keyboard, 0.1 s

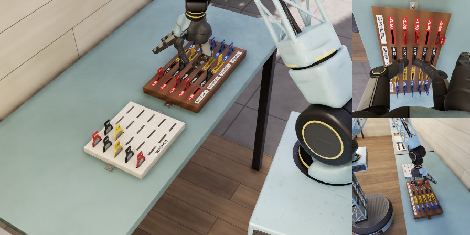R 11 898 1222, -9 99 6, -84 -11 53, 11, tips 0 -19 176, 30 119 162, 0 16 178, -30 124 158. Camera 996, -3 69 73, 100 4 0

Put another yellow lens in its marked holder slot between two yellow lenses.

> a16 s18 x1 index 0 3 -3 ring 0 1 -1
